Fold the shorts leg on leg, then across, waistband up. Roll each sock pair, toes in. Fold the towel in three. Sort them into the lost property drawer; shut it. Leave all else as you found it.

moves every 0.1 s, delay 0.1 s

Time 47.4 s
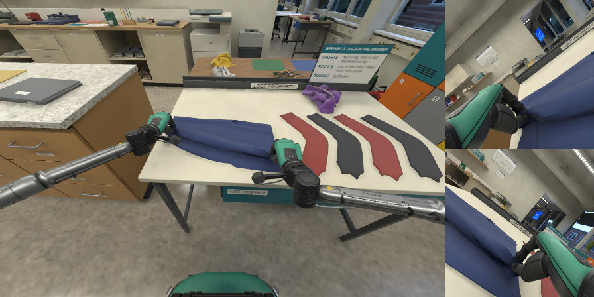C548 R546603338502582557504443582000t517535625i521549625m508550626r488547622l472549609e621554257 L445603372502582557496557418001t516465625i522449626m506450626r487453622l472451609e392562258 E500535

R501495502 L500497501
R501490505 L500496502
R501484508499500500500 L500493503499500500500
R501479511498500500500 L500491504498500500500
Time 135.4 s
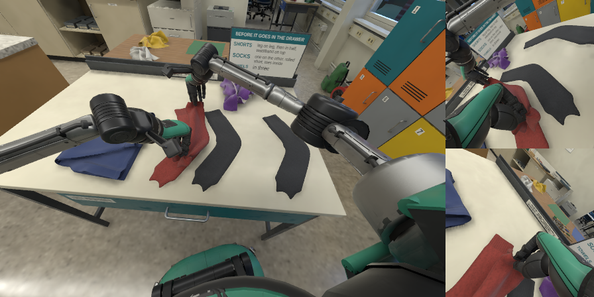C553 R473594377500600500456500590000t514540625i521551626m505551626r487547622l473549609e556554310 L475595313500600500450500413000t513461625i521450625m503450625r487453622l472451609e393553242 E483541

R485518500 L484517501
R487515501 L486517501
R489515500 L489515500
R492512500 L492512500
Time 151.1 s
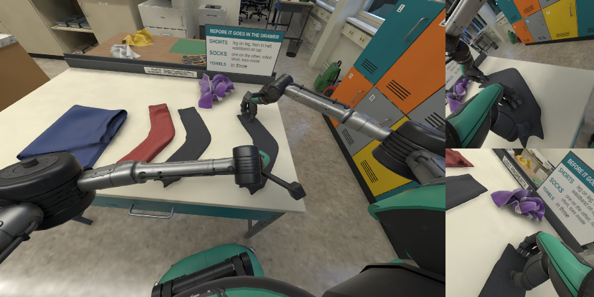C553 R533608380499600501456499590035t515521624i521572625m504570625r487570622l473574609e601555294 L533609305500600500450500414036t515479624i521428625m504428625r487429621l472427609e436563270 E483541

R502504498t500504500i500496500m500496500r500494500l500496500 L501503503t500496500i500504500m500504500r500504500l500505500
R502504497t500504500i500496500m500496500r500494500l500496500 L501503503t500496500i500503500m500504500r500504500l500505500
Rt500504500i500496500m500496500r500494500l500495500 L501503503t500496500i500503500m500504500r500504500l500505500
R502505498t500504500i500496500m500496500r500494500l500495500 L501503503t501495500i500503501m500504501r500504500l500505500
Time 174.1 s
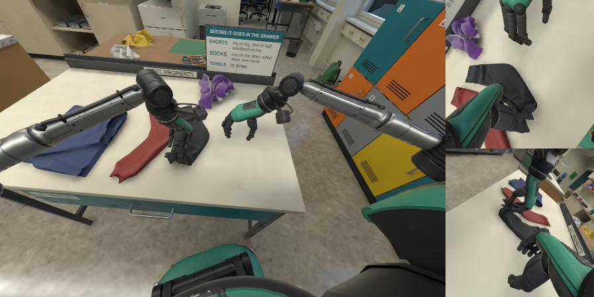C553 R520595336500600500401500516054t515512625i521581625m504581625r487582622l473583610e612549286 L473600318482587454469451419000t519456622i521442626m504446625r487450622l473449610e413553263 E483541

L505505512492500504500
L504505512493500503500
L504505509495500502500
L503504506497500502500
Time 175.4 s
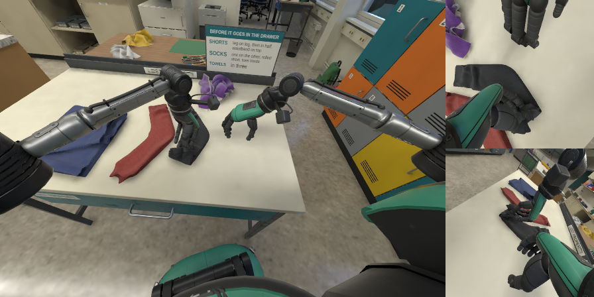C553 R520595336500600500401500516054t515512625i521581625m504581625r487582622l473583610e612549286 L475602324477579442472438427000t519456622i522441626m504445624r487448622l472446610e424552270 E483541

Lt496519502i499491499m500488501l501489499
Lt498517502i500491500m500492501r500492500l501494499
Lt499507501i500497500l501496500
Lt500501500m500500499
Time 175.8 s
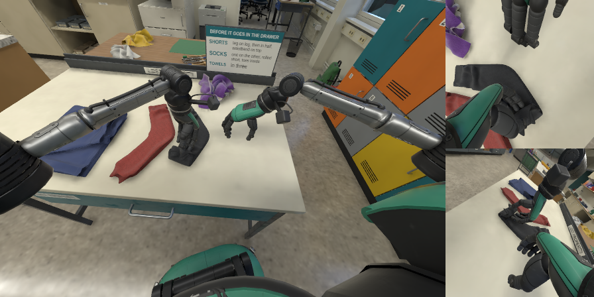C553 R520595336500600500401500516054t515512625i521581625m504581625r487582622l473583610e612549286 L475602324477579442472438427027t515475624i521432625m504432626r487434622l472432609e424552270 E483541

Lm500501500l500499500
hold
Lt500499500
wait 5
L502499503t500506500i500494500m500494499r500494500l500494500
L503499506501500499500t500507500i500493500m500493499r500493500l500493500
L505497510502500499500m500494500r500494500
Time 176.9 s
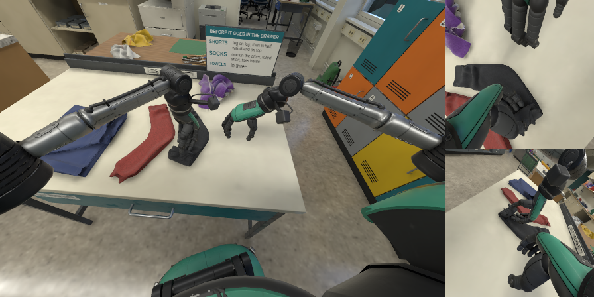C553 R520595336500600500401500516054t515512625i521581625m504581625r487582622l473583610e612549286 L476602324477579442472438427032t515477624i521429625m504430625r487429622l472427609e425551270 E483541

L505495512503500498500
L506491512506500497500
L505488511509500496500
L503484508512500495500
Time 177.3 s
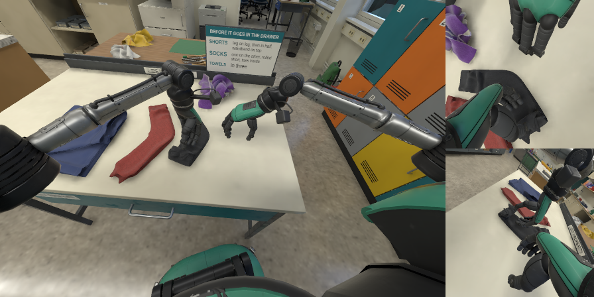C553 R520595336500600500401500516054t515512625i521581625m504581625r487582622l473583610e612549286 L478600329480583448470444423040t515480624i521425625m504426625r487425622l472423609e426550271 E483541

L501483504514500494500e478496492
L499487499515500494500
L498491495515500494500
L497494491515500493500
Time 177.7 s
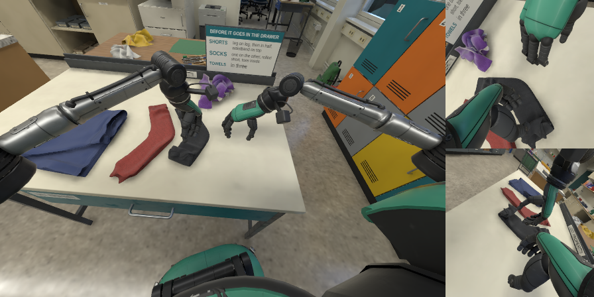C553 R520595336500600500401500516054t515512625i521581625m504581625r487582622l473583610e612549286 L478594331486593466467463413040t515480624i521425625m504426625r487425622l472423609e416550266 E483541

L495494488514500493500
L494495486514500494500
L494496485514499494500
L495498485514500493500
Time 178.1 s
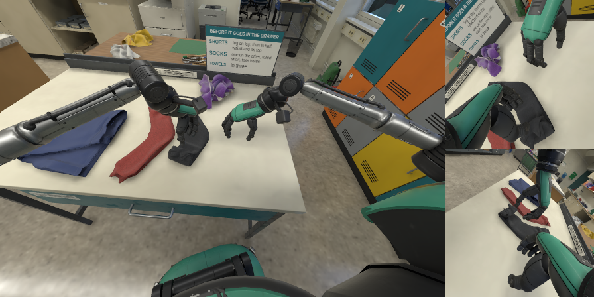C553 R520595336500600500401500516054t515512625i521581625m504581625r487582622l473583610e612549286 L477592327495599487464486408040t515480624i521425625m504426625r487425622l472423609e404554256 E483541

L495500486514500493500
L494502487515500494500
L494503487515500494500
L495506486514500494500
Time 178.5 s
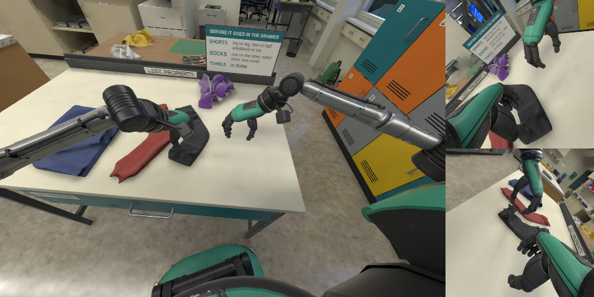C553 R520595336500600500401500516054t515512625i521581625m504581625r487582622l473583610e612549286 L475592323502600506464506407040t515480624i521425625m504426625r487425622l472423609e398557247 E483541

L495508486514500494500
L495509488513500494500
L496508490511500495500
L497507492508500496500
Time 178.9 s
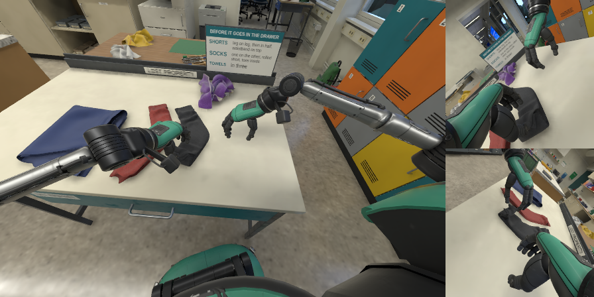C553 R520595336500600500401500516054t515512625i521581625m504581625r487582622l473583610e612549286 L473595318511595528466530411040t515480624i521425625m504426625r487425622l472423609e391562231 E483541

L498505494506500498500
L499503497503500499500
hold
hold
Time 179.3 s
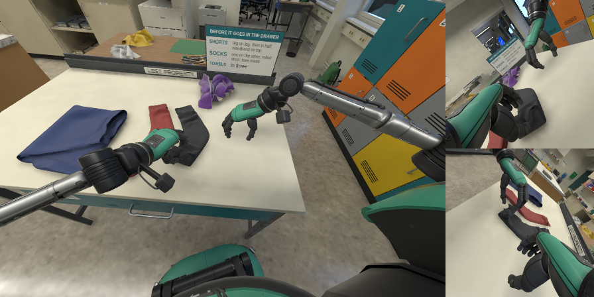C553 R520595336500600500401500516054t515512625i521581625m504581625r487582622l473583610e612549286 L473597316513593535467537413040t515480624i521425625m504426625r487425622l472423609e390564227 E483541

L500500500500500500500
hold
L499500499t500497500i500502500m500503500r500503500l500502500
L499501498502500499500t500496500m500501500l500503500
L498502496503500499500t501486497i500507499m500504499
L497504495505500498500t500499500i500501500m500501500l500501500
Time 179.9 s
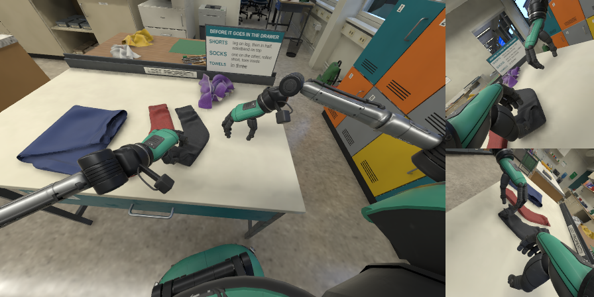C553 R520595336500600500401500516054t515512625i521581625m504581625r487582622l473583610e612549286 L473597316514592536467539414035t515477624i521427625m504428625r487428622l472426609e389565225 E483541

L497505494507500497500t501492498i500504499m500504499e496502484
L497507494509500496500t500506502i500498501m500500501
L497508494510500496500
L497509495510500496500
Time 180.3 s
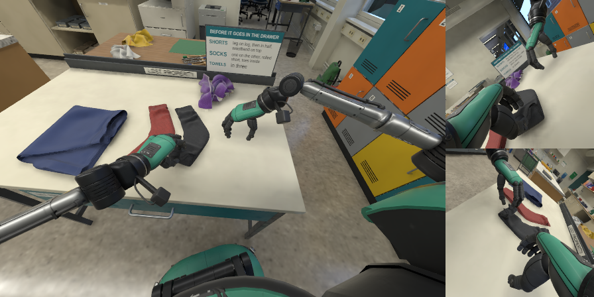C553 R520595336500600500401500516054t515512625i521581625m504581625r487582622l473583610e612549286 L471600314518587546469549419029t516473624i521430625m504430625r487428622l472426609e389567217 E483541

L498509496509500496500m500499500
L499509499508500497500
L500508501506500498500
L502507502504500498500
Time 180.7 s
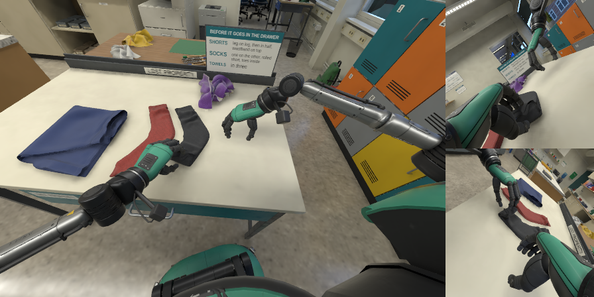C553 R520595336500600500401500516054t515512625i521581625m504581625r487582622l473583610e612549286 L471603313521581555471559425034t515477625i521428626m504429626r487428622l472426609e390571212 E483541

L503506503504500498500
L502505504
L501504503502500499500
hold
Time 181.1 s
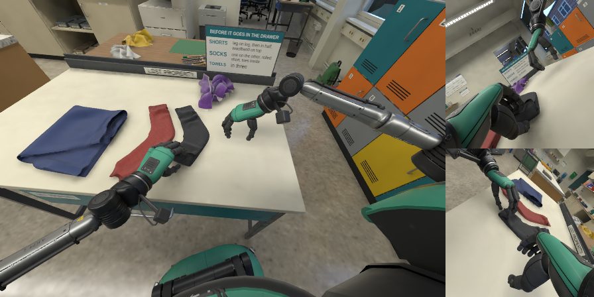C553 R520595336500600500401500516054t515512625i521581625m504581625r487582622l473583610e612549286 L472605315523577560472564428034t515477625i521428626m504429626r487428622l472426609e393576210 E483541

hold
hold
Lt499498500i500502500m500502500r500501500l500501500
L501501501t499494500i500506500m500506500r500505500l500505500
L501501502i500506500r500505500
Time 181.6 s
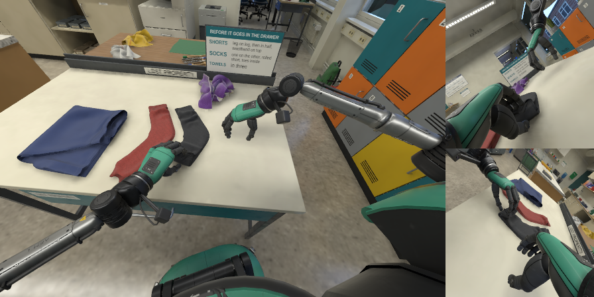C553 R520595336500600500401500516054t515512625i521581625m504581625r487582622l473583610e612549286 L472606315523576560473565429028t515474625i521431626m504431626r487430622l472428609e393576210 E483541

L501501502t500494500i500506500m500506500r500505500l500505500
L500501501t500495500i500506500m500506500r500505500l500505500
L501501501t500495500i500506500m500506500r500505500l500505500
L501501501t500495500i500507500m500506500r500506500l500505500
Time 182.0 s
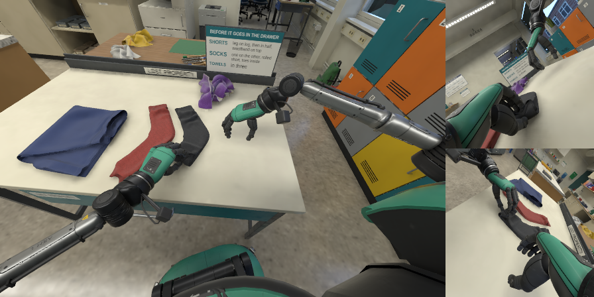C553 R520595336500600500401500516054t515512625i521581625m504581625r487582622l473583610e612549286 L472606316523576560473565429015t515468625i521438626m504438626r487436622l472434609e394577210 E483541

L501501501t500494500i500507500m500506500r500506500l500506500
L500501501t500494499i500507499m500506499r500506500l500505500
L500501501t500494499i500508499m500506499r500506500l500506500
L501501501t500494500i500508499m500506500r500506500l500506500
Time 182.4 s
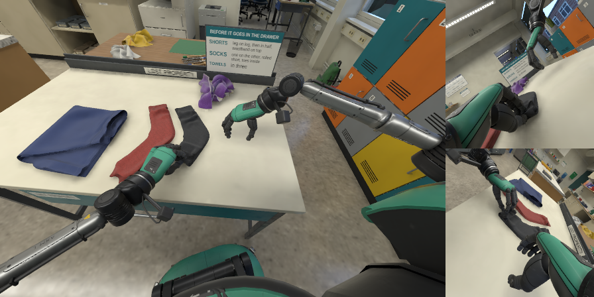C553 R520595336500600500401500516054t515512625i521581625m504581625r487582622l473583610e612549286 L472607317523576560473565429003t515463625i521444626m504446625r487444622l472442609e394577210 E483541

L501502501i500508499m500505500r500506500l501506500
L501502501t500498499i500504499m500506500r500506500l501506500
L500502501499500501500t501487496i499509497m500504498r500505499l500505500
L500502501t503472489i498516494m501507496
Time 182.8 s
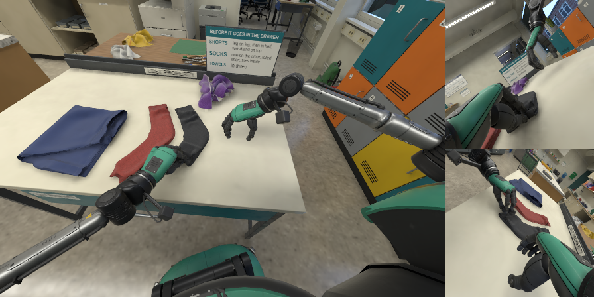C553 R520595336500600500401500516054t515512625i521581625m504581625r487582622l473583610e612549286 L472607317523576560473565429001t515464626i522447626m504449627r487450622l472448610e395578211 E483541

Lt505459480i497523489m501510493
L500502500500500500500t506457477i497525488m501511493
hold
Lm502509495
